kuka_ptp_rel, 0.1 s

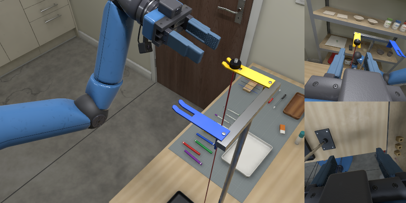R joints 24 17 96 0 -113 -24, 492 -395 261, 0 0 -100, 0 -100 0, 94. L joints -9 56 102 76 -98 -20, 552 -80 789, 1 -98 -21, -100 -2 3, 47. Torso joints 785. Camera 187 -306 1097, 47 49 -73, 68 -73 -6

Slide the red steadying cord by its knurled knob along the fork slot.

L: PTP_REL {A1 -0.41, A2 0.40, A3 -0.36, A4 -0.03, A5 0.71, A6 -0.34}
